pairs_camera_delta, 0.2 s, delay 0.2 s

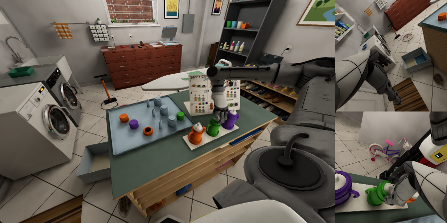R 287 37 644, 0 77 63, 3 63 -77, 47, tips 13 18 134, 26 81 135, 7 81 133, -11 44 72. L -636 244 217, 0 77 64, 46 57 -68, 104, tips 9 10 133, 25 -112 135, 6 -113 135, -11 -113 131. Base. Head -27 40. Camera 578, 0 -77 -64

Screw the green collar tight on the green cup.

R: position x=+0 y=+8 z=+7 rotation rx=+0.4 ry=+33.5 rz=+28.1 grip=-16 thumb thumb_x=+1 thumb_y=+17 thumb_z=-3 index index_x=-1 index_y=-6 index_z=-1 middle middle_x=+0 middle_y=-3 middle_z=+1 ring ring_x=+0 ring_y=+0 ring_z=-3 | L: position x=+1 y=-2 z=+1 rotation rx=-0.1 ry=+0.0 rz=+0.0 | base forward=+0 left=+0 turn_left=+0.0
